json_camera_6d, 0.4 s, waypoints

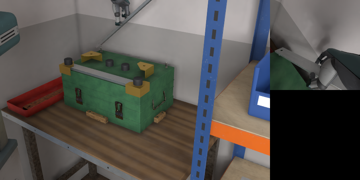R -46 -264 1217, 12 91 41, 43 -42 80, 20, tips 17 23 107, 18 69 108, 6 45 62. Base. Camera 634, -1 -89 -46
{"arm": {"position": [-0.046, -0.264, 1.217], "rotation": [-0.893, -0.079, 0.442, 0.433, -0.416, 0.800], "gripper": 0.020, "thumb": [0.017, 0.023, 0.107], "index": [0.018, 0.069, 0.108], "middle": [0.006, 0.045, 0.062]}, "base": [0.000, 0.000, 0.000]}

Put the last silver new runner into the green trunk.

{"arm": {"position": [-0.017, -0.176, 1.243], "rotation": [-0.856, -0.131, 0.499, 0.507, -0.401, 0.763], "gripper": 0.005, "thumb": [0.018, 0.032, 0.103], "index": [0.019, 0.057, 0.103], "middle": [0.006, 0.045, 0.063]}, "base": [0.000, 0.000, 0.000]}
